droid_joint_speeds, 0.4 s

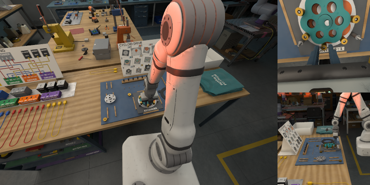R joints -5 18 141 0 20 -2, 386 28 65, 1 0 -100, 11 -99 0, 24. Torso joints 544. Base. Head -6 52. Camera -2 142 708, 61 -7 -79, -11 -99 0

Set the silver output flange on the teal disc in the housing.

[-0.35, -0.04, -0.22, -0.01, 0.27, 0.36, 0.78, 0.000, 0.000, 0.000, 0.000, 0.00, 0.00]
